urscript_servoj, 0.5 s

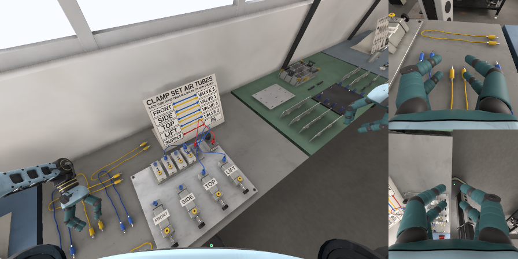R joints 101 75 -95 66 -83 101 -43, 444 -545 354, -8 12 -99, -83 -56 0, 25, tips 19 -20 131, 19 21 131, -19 20 131, -19 -21 131. L joints 54 65 -108 67 -52 88 111, 216 390 79, -67 -50 -54, -60 80 0, 40, tips 19 28 131, 19 -28 131, -19 -28 131, -19 28 131. Torso joints 880. Base. Head -1 52. Camera 129 -1 733, 62 -1 -79, -1 -100 0
servoj([1.7577, 1.3141, -1.6661, 1.1526, -1.4557, 1.7664, -0.7480]) # right
rq_move(198) # right
set_thumb([0.019, -0.020, 0.131]) # right
set_index([0.019, 0.021, 0.131]) # right
set_middle([-0.019, 0.020, 0.131]) # right
set_ring([-0.019, -0.021, 0.131]) # right
servoj([0.9421, 1.1418, -1.8932, 1.1637, -0.9122, 1.5412, 1.9421]) # left
rq_move(163) # left
set_thumb([0.019, 0.028, 0.131]) # left
set_index([0.019, -0.028, 0.131]) # left
set_middle([-0.019, -0.028, 0.131]) # left
set_ring([-0.019, 0.028, 0.131]) # left
set_torso([0.880])
set_base([0.000, 0.000, 0.0000])
set_head([-0.0150, 0.9046])

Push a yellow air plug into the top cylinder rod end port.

rq_move(199) # right
set_ring([-0.019, -0.020, 0.131]) # right
servoj([0.8798, 1.0185, -1.8917, 0.9742, -0.8680, 1.5988, 1.8623]) # left
rq_move(219) # left
set_thumb([0.019, 0.016, 0.130]) # left
set_index([0.019, -0.013, 0.129]) # left
set_middle([-0.019, -0.013, 0.129]) # left
set_ring([-0.019, 0.013, 0.129]) # left
set_base([0.000, 0.000, -0.0003])
